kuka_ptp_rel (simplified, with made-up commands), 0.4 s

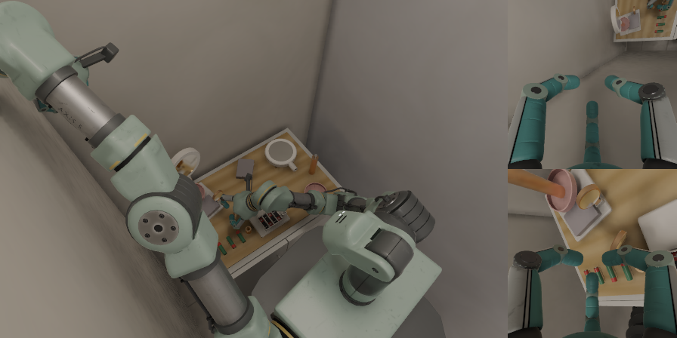R joints 23 18 -42 120 53 -111 -112, 477 -56 132, 51 24 -82, -79 -25 -56, 28, tips 0 -22 133, 19 11 132, -19 11 132. L joints 142 -9 124 23 -65 -135 61, 584 154 772, 41 -20 -89, -89 -30 -34, 40, tips 0 28 147, 24 -14 146, -24 -14 147. Torso joints 493. Base. Camera 36 236 1265, 38 -35 -86, -69 -72 -2

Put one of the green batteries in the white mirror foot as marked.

R: PTP_REL {A1 13.67, A2 0.80, A3 -10.41, A4 -7.80, A5 32.52, A6 -14.98, A7 -14.07}
R: GRIP(27.9)
L: PTP_REL {A1 0.17, A2 -0.28, A3 -0.20, A4 0.74, A5 -0.05, A6 0.22, A7 -0.58}
L: GRIP(39.8)
